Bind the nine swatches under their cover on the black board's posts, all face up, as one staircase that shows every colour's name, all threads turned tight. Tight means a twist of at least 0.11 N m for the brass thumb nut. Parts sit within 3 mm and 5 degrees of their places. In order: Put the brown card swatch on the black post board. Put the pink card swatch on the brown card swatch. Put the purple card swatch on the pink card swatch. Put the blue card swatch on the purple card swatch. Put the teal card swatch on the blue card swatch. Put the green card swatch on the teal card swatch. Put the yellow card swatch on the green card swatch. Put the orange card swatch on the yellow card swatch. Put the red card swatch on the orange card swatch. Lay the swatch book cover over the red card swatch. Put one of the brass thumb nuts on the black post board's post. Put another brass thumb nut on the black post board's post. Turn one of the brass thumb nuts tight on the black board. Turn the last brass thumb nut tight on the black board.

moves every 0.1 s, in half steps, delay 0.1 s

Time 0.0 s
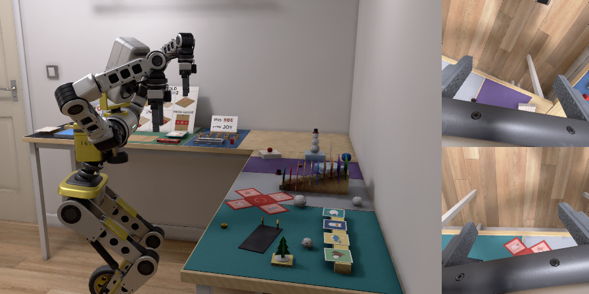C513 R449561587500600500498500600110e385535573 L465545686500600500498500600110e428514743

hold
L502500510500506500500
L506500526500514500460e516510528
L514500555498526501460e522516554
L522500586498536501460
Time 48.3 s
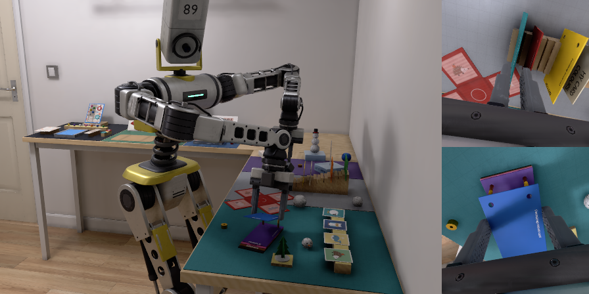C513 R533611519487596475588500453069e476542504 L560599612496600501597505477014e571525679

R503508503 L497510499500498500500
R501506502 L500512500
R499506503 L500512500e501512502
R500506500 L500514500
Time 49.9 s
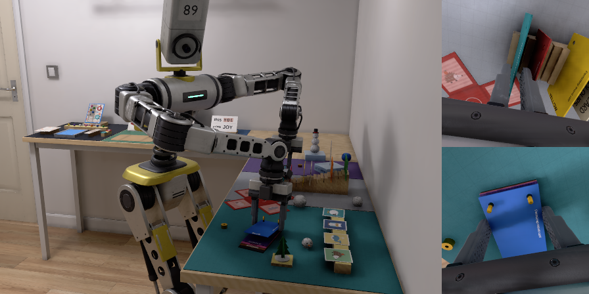C513 R533620520497600495588500453069e467549500 L559607611496600501598505478010e572529678

hold
R500500500502500499500
R500498500
R500488500 L502490499
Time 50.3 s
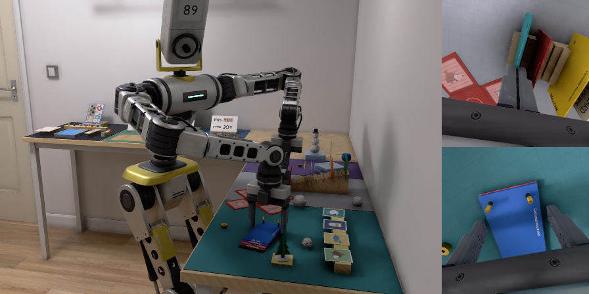C513 R533621520500600500588500453082e466549499 L559607612496600501597505478001e572529678

R501474502 L502476499
R499450503 L501456497
R501428508498498496500 L501444493501500502500
R504410526495494489500e492450490 L499446472502498510500
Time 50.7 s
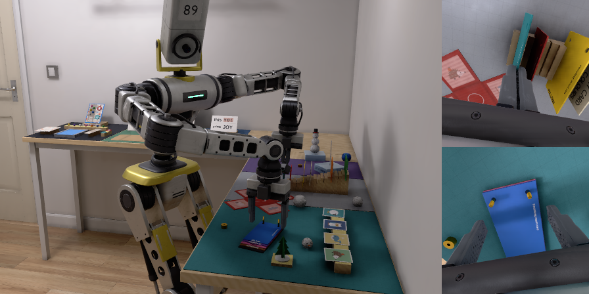C513 R533615520500600500589500453082e465547498 L559602611496600501597505478001e572527679

R506404547494490481500 L497454450505498522500
R510408561491488473500 L491460426507496532500
R510416572490486470500 L488462408507496538500
R510418578491486467500 L486460398507496543500e518490391
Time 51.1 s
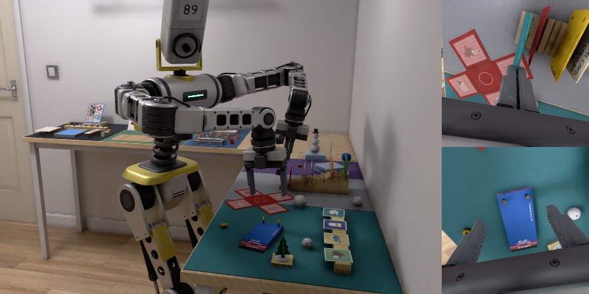C513 R534595529514599496590486460082e464537497 L558592601481598504596519480001e574523669

R511418580491484467500 L487460393505494545500
R511422580491484467500 L488458391505494545500
R512430582491484467500 L489458394507494545500
R516448586489482463500 L490460402507494543500
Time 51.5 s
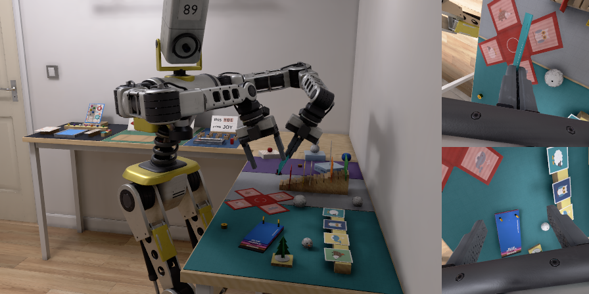C513 R537576548541591491587458473082e468527499 L555582576447584509583554486001e577525639

R522470590489482461500 L492466417506494536500
R531498580491484467500 L495478446503496523500e484516435
R536520561492488475500 L499490472500498511500e489500468
R532526537496492484500 L503496490e497498486
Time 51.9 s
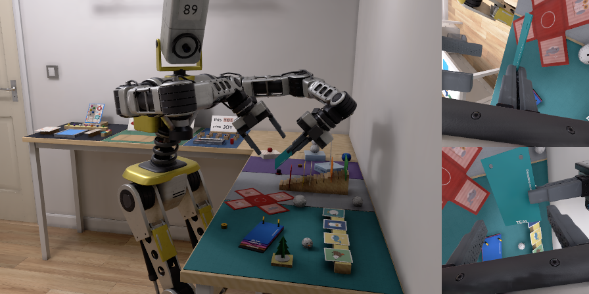C513 R543571565564576491575435488082e478528506 L553576561429570510569572491001e573528624

R524520516499496492500 L501498497
R512512504
R503504501499500498500
hold
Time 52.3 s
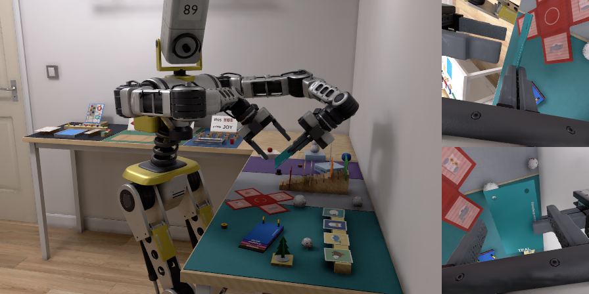C513 R547575569568572491572431490082e481530508 L553575560429569510569572491001e573528624

hold
R507510497
R516518496
R520522496
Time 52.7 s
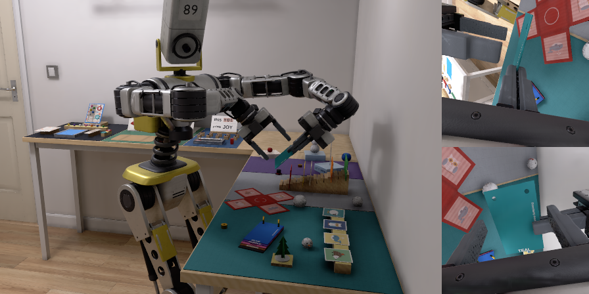C513 R547576569569572491571431491082e481531508 L553575560429569510569572491001e573528624

R518522497500502500500
R512514497
R504506500500500500479
R500500500
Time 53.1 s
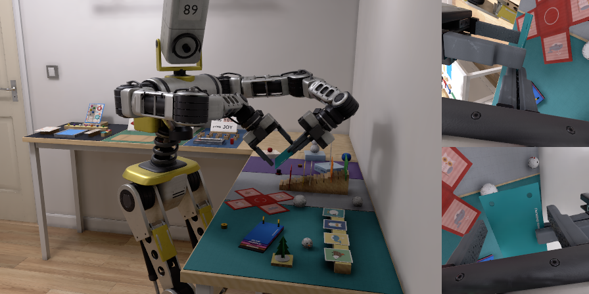C513 R551580568569572490571431490082e482533509 L554575560429569510569572491001e573528624

R500500500
hold
hold
hold
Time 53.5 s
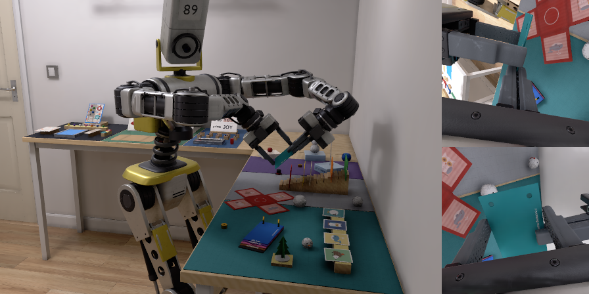C513 R551580568569572491572431490069e482533509 L553575560429569510569572491001e573528624

L500500500500500500513
hold
hold
hold
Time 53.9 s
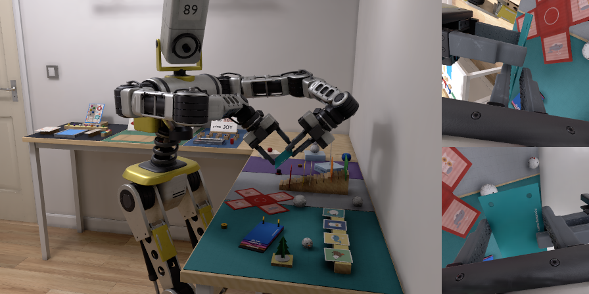C513 R551580568568572491572431490069e482533509 L553575560429569510569572491014e573528624

L502500499
R496504500 L508492499
R488510498 L517484500
R481520486499504507500 L528478499
R474530467498508516500 L534478503500500496500
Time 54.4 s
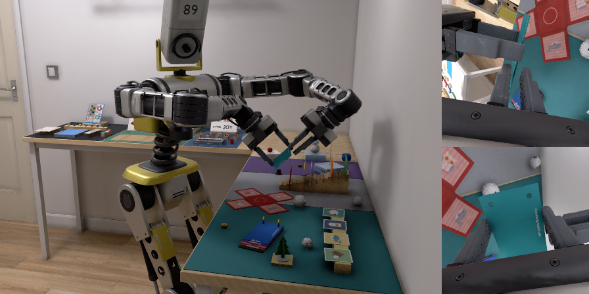C513 R549582567567573490573432490069e481534508 L557572560429569510569572491014e573528623

R468540433499516530500 L547494520499502487500
R466546406500524541500 L558510537495502478500
R469550396499526546500e472492479 L571520553495502472500e514482550
R472554399497524546500 L579524561495504467500e512478556
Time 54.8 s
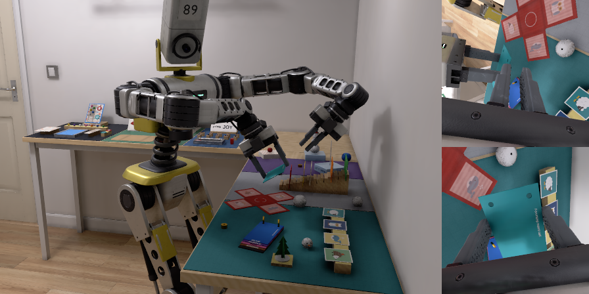C513 R543590552547586482584450480069e476534504 L567573565437577509576564489014e574526626

R471560402497524546500 L581526562495504465500e512482556
R470564404498524544500 L583526561495504465500e509486559
R470560406498522544500 L588526563494506464500e507490560
R473552412500522541500 L593526568493506462500e505492565
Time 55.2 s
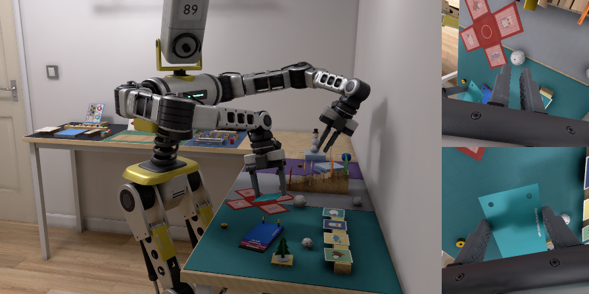C513 R536605529507597476591484463069e473536502 L587579580462592506591539483014e576522641

R478536431498518533500 L595524569493504462500e502496568
R484520450498512522500 L594524567493504462500e499496565
R491508473498506512500 L582520559495504465500
R498504490 L565516547496502474500
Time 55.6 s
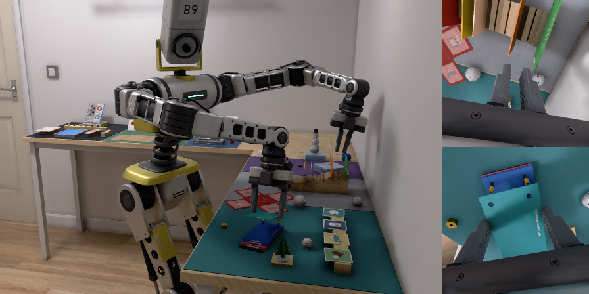C513 R532610518488596476589500454069e475539503 L605584593486599503597515479014e577521652

L537510528498502484500
R500500500 L515504511
hold
L500500500
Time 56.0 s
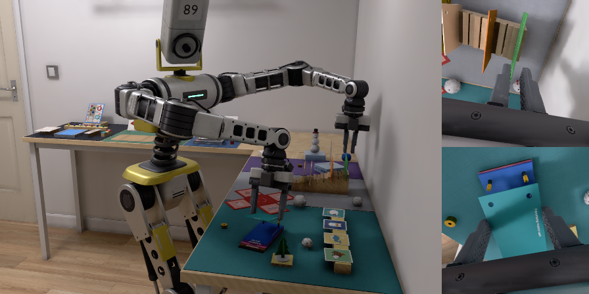C513 R532610517487596476589500454069e475539503 L612585598496600501597505478014e576522658

hold
hold
R504502505500502500500
R507504512 L500502500
R508506514500502500500 L500504500
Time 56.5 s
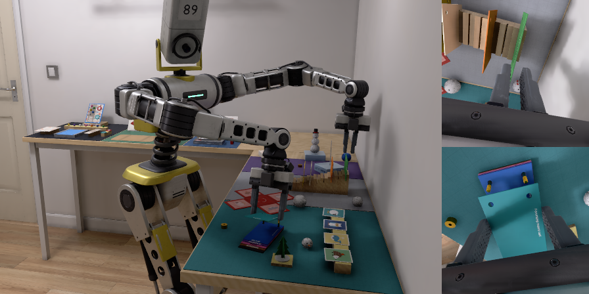C513 R532611518487596476588500453069e476539504 L612585598495600501597505478014e576522658

R506506510 L498506501
R503506507 L498506501499498498500
R502506504 L499508503
R501508502 L499512503
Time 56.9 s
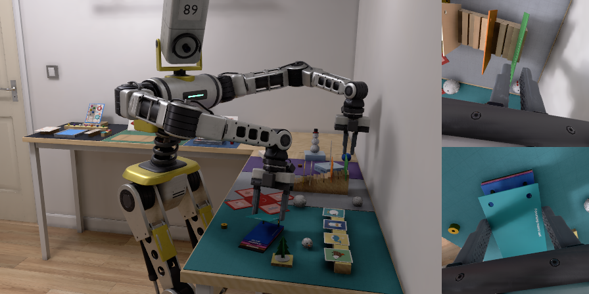C513 R533612520487596476588500453069e477540505 L612587599496600501598504478014e576522659

R500508500 L498514501
R499506498 L500516500
R499506498 L500516500
R500508500 L500516500
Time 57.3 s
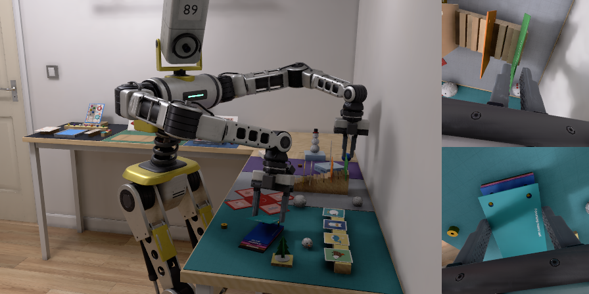C513 R533613520487596476588500453069e477541505 L612590599496600501598504479014e577523659

R501508502 L500514500
R501508502 L500512500
R502508504 L498510501
R501508502504500498500 L498508501
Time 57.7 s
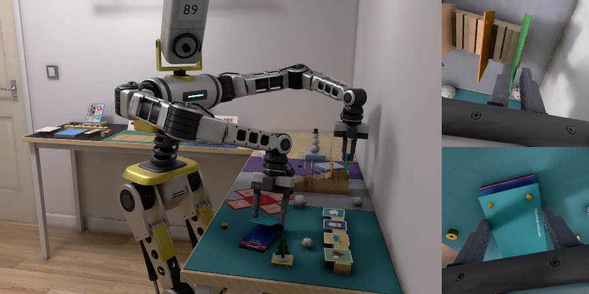C513 R533615520487596476588500453069e477542505 L612593599496600501598504478014e577525659

R501510502507500495500 L500506500
R499514498516500491500
R498518496525500488500 L500502500
R498516496528500484500
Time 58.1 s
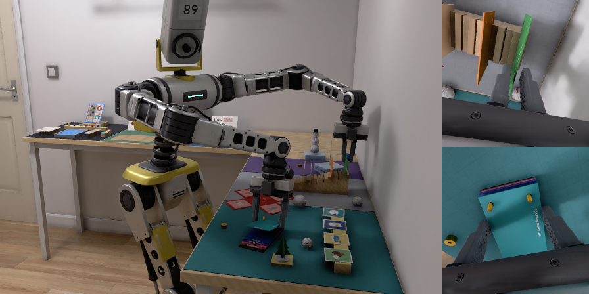C513 R534618520491598484588500453069e475543504 L611594599496600501598504479014e577525659

R499514498526500485513 L500500500500500500486
R500508500518500491500
hold
hold
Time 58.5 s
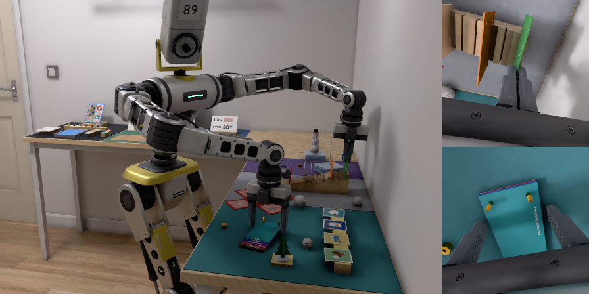C513 R533620520500600500588500453082e467547499 L611594599496600501598504478001e577525659

R500498500 L500498500
R500490500 L500488500
R501476502 L502474499
R500452504 L502452499e498478496
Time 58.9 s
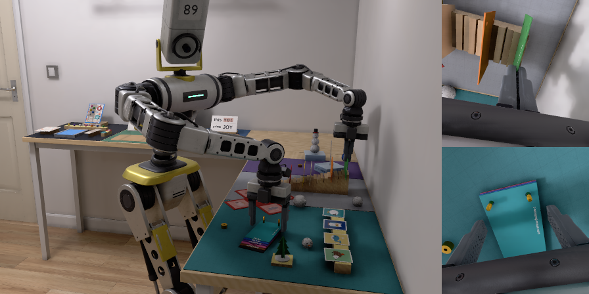C513 R534618520500600500588500453082e467546499 L611591599496600501598504478001e577524659

R501432508498498496500 L501436497e496468495
R507418527497494486500 L493434494502500504500
R513414549494490479500 L482446488503500507500
R521416567491486471500 L463466474503498514500
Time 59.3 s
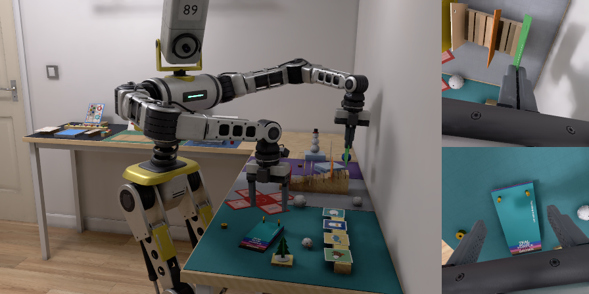C513 R534603524507600498589493455082e465540497 L611580598494600501597506479001e576520659

R523420577489484468500 L440486460505498522500
R523424583490482465500 L418496447506496530500
R523426583489482463500 L405500437506496536500e502504445
R524436585489482463500 L400500435505496539500e500506442
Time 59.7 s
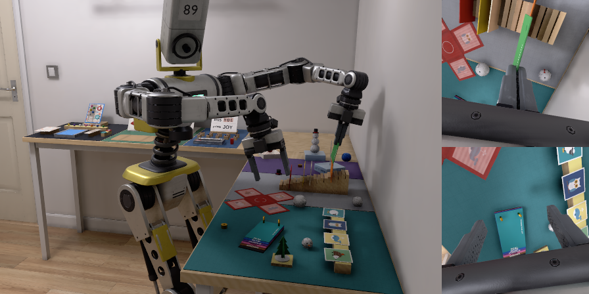C513 R540584543535593492588464470082e468531499 L594576587473596505594527482001e576519648

R524446585489484463500 L399500433507496538500e498514438
R521464584490484465500 L399498433506496536500e497520441
R520478580491484467500 L399498433504496537500e496522441
R517488569491486471500 L400498435505496539500e492524438
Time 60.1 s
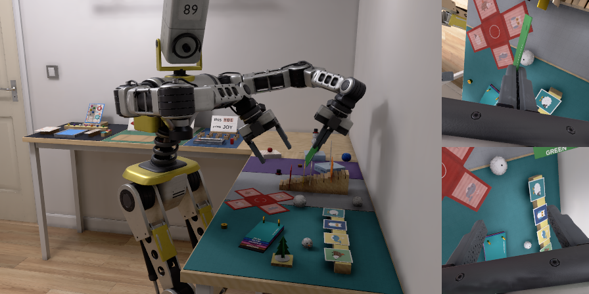C513 R544576559556582490580443482082e474528502 L575576574451587508585550485001e576521638

R513494553493488477500 L405496435507496538500
R508498531497492486500 L420496446506496530500
R503500514500496494500 L441498461502496521500
R502500504499500498500 L470498480501498513500
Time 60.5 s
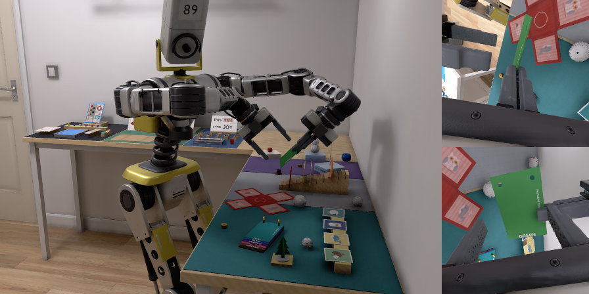C513 R547575569568573492572431490082e480528508 L555575561430571510570571491001e573528625

hold
R500500500
hold
R500500500 L500500500
hold
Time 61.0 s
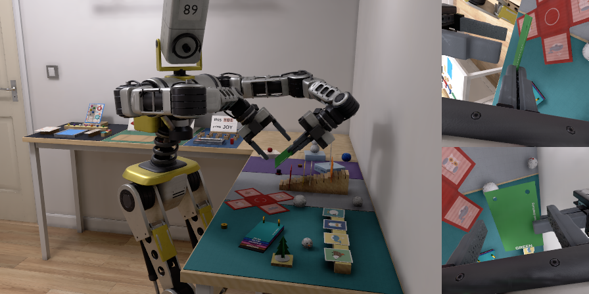C513 R547575569568572491572431490082e481528508 L554575560428569510568572491001e573529624

R504504498
R512512497
R517520495
R519524494
R516518496502500499500
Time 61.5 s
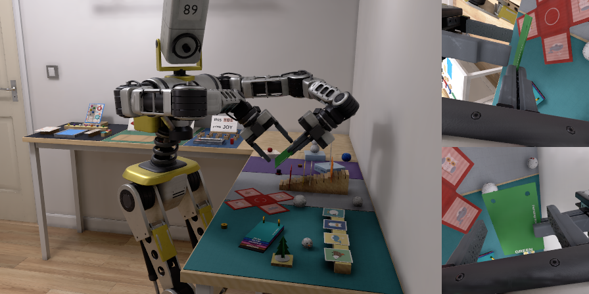C513 R549577568568572491572431490082e481530508 L554575560428569510568572491001e573529624

R510508498
R502502499500502500479
hold
R500500500500500500500
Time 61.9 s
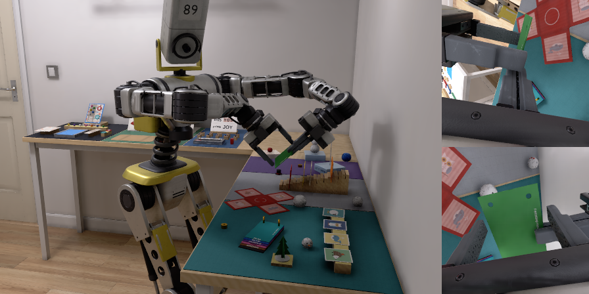C513 R551580568568572491572431489069e482532508 L554575560428569510568572491001e573529624

hold
L500500500500500500513
hold
R500500500500500500490
hold
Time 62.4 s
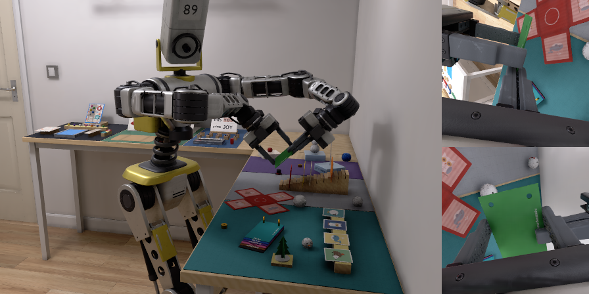C513 R551580568568572491572431490069e482532508 L554575560428569510568572491001e573529624

hold
hold
R498502501 L504496500
R494506500 L513488499
R484514493500502504500 L521482498499500498500
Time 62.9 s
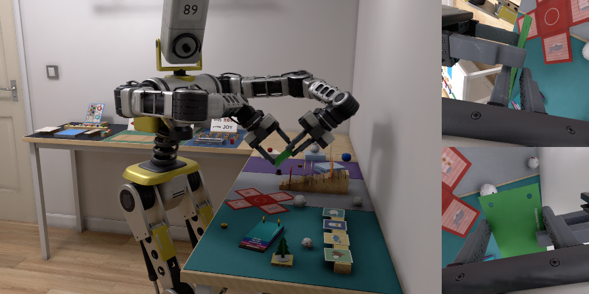C513 R551580568568572491572431490069e482532508 L554575560428569510568572491014e573529623

R476526479500506511500 L526478500
R471536451498512522500 L528490517498500490500
R469544418498520538500 L528514543496502480500e513476549
R468548401499524546500 L529534566496504469500
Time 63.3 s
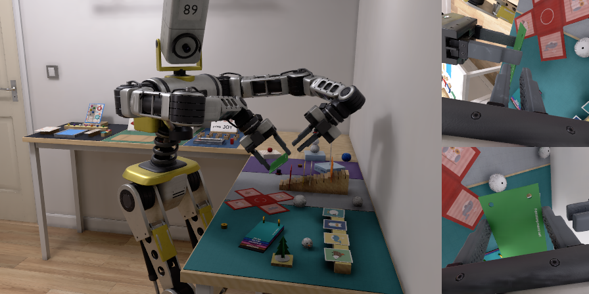C513 R546586560558580487579440485069e477533505 L560572563432573509572568490014e574525628

R469552398497524546500 L531542580493504462500
R468558401497524546500 L531546587492504460500
R470564404498524544500 L534546588494506459500
R470564406498524544500 L535548592493506457500e497488598
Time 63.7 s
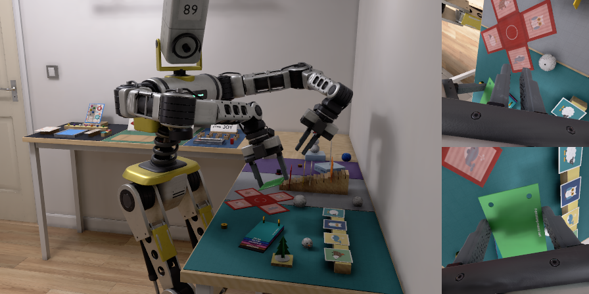C513 R540596541529593479590466472069e474534502 L566580577452587507586549485014e577523643

R471558408498524544500 L537548595493506455500e489490606
R475544422498520538500 L536546593493506457500
R480528441498514527500 L531540580495504461500
R489514463498508516500 L522528558495504472500
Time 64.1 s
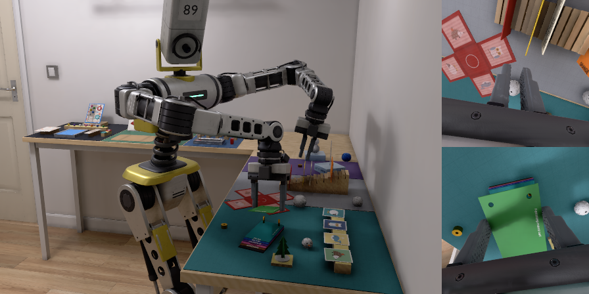C513 R533608522495597477590494457069e474538502 L573590597482598503596518480014e575522666

R496504484499504507500 L511514532498502484500
L505506513
hold
hold
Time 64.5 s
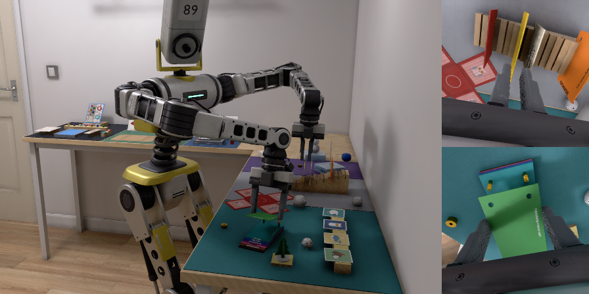C513 R532610517487596476588501453069e475539503 L576594606496600501597504478014e573524675

hold
R505502507
R509506511499502498500 L500502500
R507508512 L500504500
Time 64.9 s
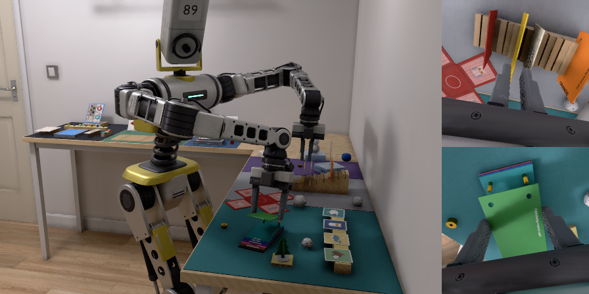C513 R533611519487596476588500453069e476539504 L577594606496600501597504478014e573524675

R506506510 L500506500
R503506507 L500508500
R502506504 L500510500
R501508502 L498512501
